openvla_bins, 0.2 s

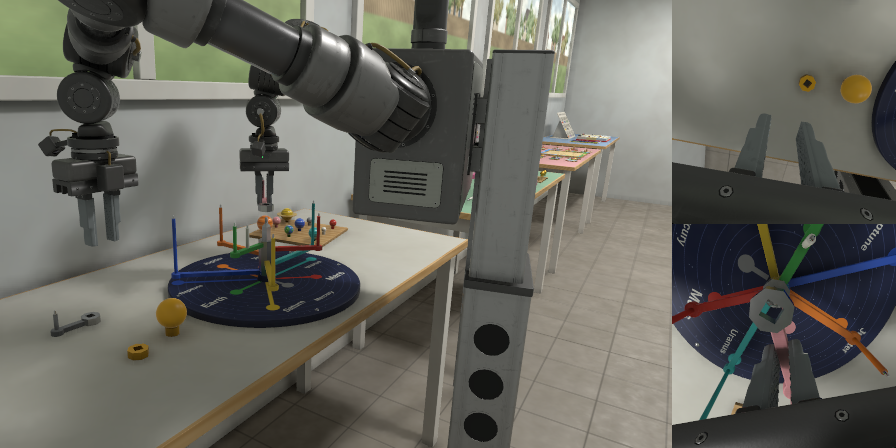R -169 -56 1224, -3 96 26, -98 3 -21, 11. L -364 17 802, -3 97 26, 54 -20 82, 26. Base. Camera 469, 3 -96 -26

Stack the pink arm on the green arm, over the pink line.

127 141 133 128 128 128 0 128 128 128 128 128 128 61 128 128 128
